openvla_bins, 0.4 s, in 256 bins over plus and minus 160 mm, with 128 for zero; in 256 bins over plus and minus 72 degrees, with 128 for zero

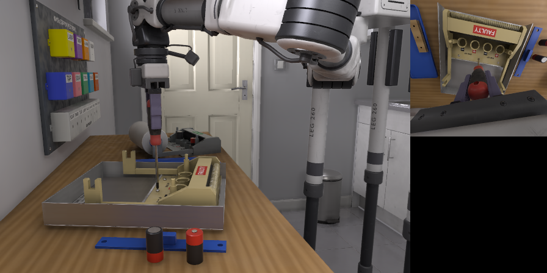R -108 -31 718, 1 98 19, 33 17 -93, 31. Base. Camera 278, -1 -98 -19

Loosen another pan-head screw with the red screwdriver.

128 131 129 128 97 122 48 128 128 128
